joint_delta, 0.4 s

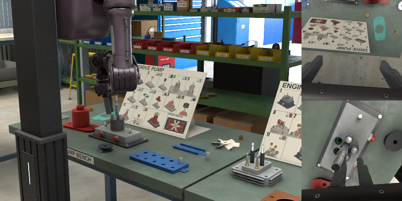R joints -7 10 -52 108 -39 -100 -30, 233 18 127, 6 -10 -99, -85 -52 0, 20. L joints 140 14 -124 87 -76 49 154, 505 92 550, 0 0 -100, 0 100 0, 110. Torso joints 920. Base. Camera -908 -1270 574, 71 66 -23, 68 -74 -1

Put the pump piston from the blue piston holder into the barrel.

R417646540645386555353508 L499499499498500501499500 B500500500
